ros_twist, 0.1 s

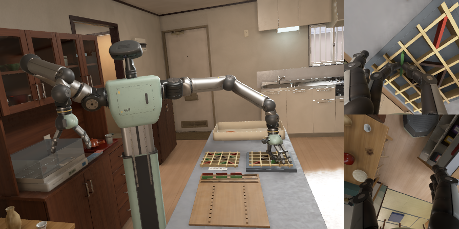R 445 -326 357, 0 0 -100, 0 100 0, 126, tips 0 -75 145, 23 74 147, 0 74 147, -23 74 147. L 324 727 55, 13 -5 -99, -95 -28 -11, 0, tips 0 10 144, 23 -78 145, 0 -8 146, -23 -82 144. Base. Camera 1659 -128 687, -96 20 -20, 23 97 -11

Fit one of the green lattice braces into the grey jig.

right_twist: {linear: {x: 0.000, y: 0.000, z: 0.000}, angular: {x: 0.00, y: 0.00, z: 0.00}}
right_gripper: {position: 0.126}
right_thumb: {thumb_x: 0.000, thumb_y: 0.000, thumb_z: 0.000}
right_index: {index_x: 0.000, index_y: 0.000, index_z: 0.000}
right_middle: {middle_x: 0.000, middle_y: 0.000, middle_z: 0.000}
right_ring: {ring_x: 0.000, ring_y: 0.000, ring_z: 0.000}
left_twist: {linear: {x: 0.001, y: -0.009, z: -0.024}, angular: {x: 0.19, y: 0.06, z: 0.00}}
left_gripper: {position: 0.000}
left_thumb: {thumb_x: 0.000, thumb_y: 0.000, thumb_z: 0.000}
left_index: {index_x: 0.000, index_y: 0.000, index_z: 0.000}
left_middle: {middle_x: 0.000, middle_y: 0.000, middle_z: 0.000}
left_ring: {ring_x: 0.000, ring_y: 0.000, ring_z: 0.000}
cmd_vel: {linear: {x: 0.000, y: 0.000}, angular: {z: 0.00}}
